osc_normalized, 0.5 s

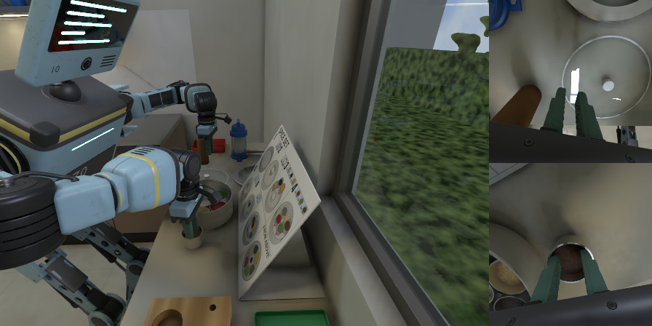R 479 -101 50, 0 0 -100, 0 -100 0, 28. L 405 322 96, 0 0 -100, -2 -100 0, 15. Base. Camera 718 -585 522, -16 88 -46, 99 17 -2

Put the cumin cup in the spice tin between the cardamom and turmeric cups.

[-0.039, 0.290, 0.473, 0.004, -0.003, 0.113, 0.45, 0.000, 0.000, 0.000, 0.000, 0.000, 0.000, 0.73, 0.000, 0.000, 0.000]
